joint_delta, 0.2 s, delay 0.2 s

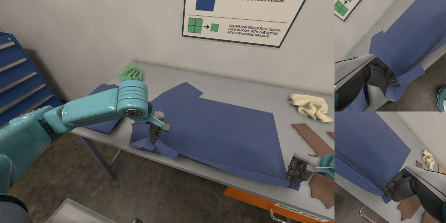R joints 97 63 -118 112 -120 53 -120, 445 -309 886, -27 0 -96, 96 1 -27, 0, tips 14 37 125, 22 49 125, 4 50 125. L joints 54 43 -55 132 47 -104 68, 391 168 965, -25 0 -97, -97 0 25, 0, tips 15 -39 125, 22 -52 126, 3 -47 124. Torso joints 334. Base. Head 20 46. Camera 135 28 1391, 66 24 -72, 34 -94 0

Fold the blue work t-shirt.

R519468492449570502454500t508541478i495474485m501488493 L533476508420498526448500t506457476i496528485m503511493 E501500
